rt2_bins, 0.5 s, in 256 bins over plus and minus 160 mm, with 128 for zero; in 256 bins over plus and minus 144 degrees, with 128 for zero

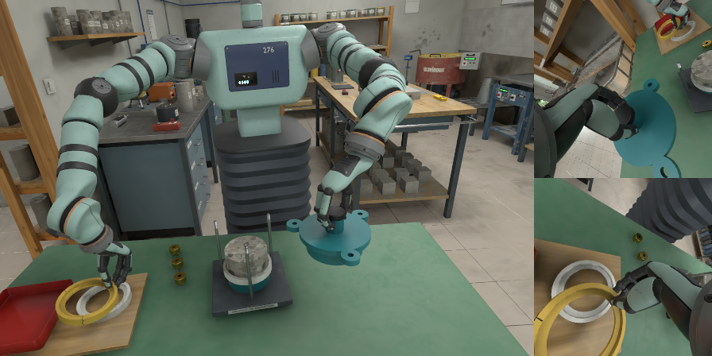R 473 -409 78, 24 -22 -95, -72 61 -33, 2, tips 14 30 104, 21 45 105, 5 43 104. L 631 46 267, 0 0 -100, -51 86 0, 25, tips 13 -19 105, 20 -57 106, 5 -56 105. Base. Camera 1092 -125 574, -90 11 -42, 15 99 -7

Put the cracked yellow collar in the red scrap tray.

0 128 128 128 128 128 128 255 128 128 128 128 128 128 128 128 128 130 143 128 128 128 128 224 128 128 128 128 128 128 128 128 128 126 114 128
